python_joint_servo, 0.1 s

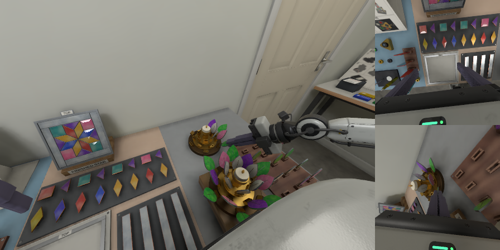R joints 63 113 -87 133 -82 23 69, 380 -359 69, 61 36 -71, -61 -35 -71, 2. L joints 120 64 -93 121 -66 103 -121, 350 270 219, 0 0 -100, 0 -100 0, 128. Torso joints 310. Base. Camera 145 -37 479, 67 -33 -66, -44 -90 0
right.servo_j([1.099, 1.967, -1.524, 2.313, -1.425, 0.396, 1.204])
right.gripper.move(0.002)
left.servo_j([2.088, 1.110, -1.627, 2.104, -1.160, 1.799, -2.106])
left.gripper.move(0.128)
torso.move(0.310)
base.move(0.000, 0.000, 0.000)

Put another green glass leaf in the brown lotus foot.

right.servo_j([1.089, 1.951, -1.525, 2.307, -1.452, 0.382, 1.227])
right.gripper.move(0.000)
